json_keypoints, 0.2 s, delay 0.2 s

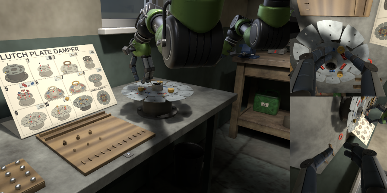R 431 -447 158, 50 70 -52, -2 60 80, 26, tips 0 -23 146, 12 21 147, -12 21 147. L 490 -48 140, 0 0 -100, 100 -8 0, 30, tips 0 24 146, 12 -23 146, -12 -24 147. Base. Camera -85 557 347, 64 -70 -32, -74 -67 -1
{"right": {"points": [371.3, -530.9, 219.7, 431.3, -461.1, 139.3, 430.4, -433.3, 175.9], "thumb": [0.0, -22.5, 145.7], "index": [11.5, 20.6, 146.6], "middle": [-11.5, 20.5, 146.6]}, "left": {"points": [489.8, -48.1, 260.2, 515.0, -50.2, 140.3, 464.7, -46.1, 140.2], "thumb": [0.0, 24.2, 145.7], "index": [11.5, -23.1, 146.5], "middle": [-11.5, -23.7, 146.8]}, "base": [0.0, 0.0, 0.000]}

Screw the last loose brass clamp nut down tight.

{"right": {"points": [370.8, -530.6, 220.0, 430.8, -460.8, 139.6, 429.9, -433.0, 176.3], "thumb": [0.0, -23.0, 145.7], "index": [11.5, 20.5, 146.5], "middle": [-11.5, 20.0, 146.1]}, "left": {"points": [425.6, 4.1, 294.3, 450.3, 2.2, 174.2, 400.4, 6.3, 174.3], "thumb": [0.0, 24.1, 145.7], "index": [11.5, -23.2, 146.4], "middle": [-11.5, -24.0, 147.0]}, "base": [-0.1, 0.0, 0.000]}
